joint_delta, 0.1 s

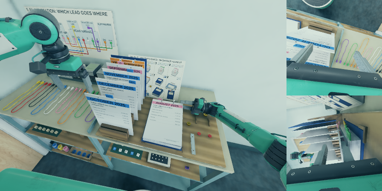R joints 53 34 -76 52 -11 67 -28, 695 -157 77, 10 99 -2, 3 -3 -100, 37. L joints 115 69 -94 124 109 -101 57, 435 324 379, 0 0 -100, 0 100 0, 110. Torso joints 705. Base. Camera 136 13 679, 70 11 -70, 16 -99 0

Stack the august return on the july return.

R499501501497501504500499 B500500500
